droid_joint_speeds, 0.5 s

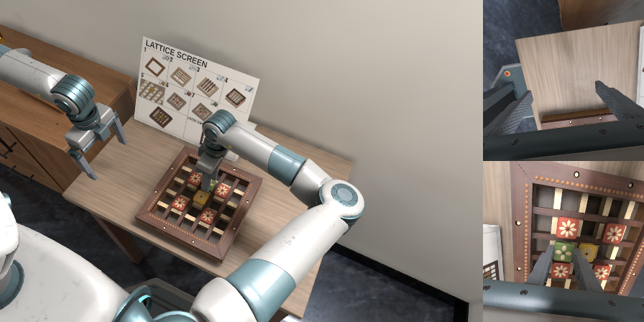R joints 77 27 -87 107 -94 87 -9, 519 -52 53, -12 9 -99, -99 1 12, 39. L joints 106 51 -109 138 -89 79 -6, 421 230 139, 0 0 -100, 100 -1 0, 128. Torso joints 702. Base. Camera 98 -303 940, 51 18 -84, 41 -91 5

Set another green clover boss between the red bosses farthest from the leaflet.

[0.03, 0.06, 0.02, 0.05, 0.03, 0.03, -0.02, 0.59, 0.00, 0.00, 0.00, 0.00, 0.00, 0.00, 0.00, 0.00, 0.000, 0.000, 0.000, 0.000]
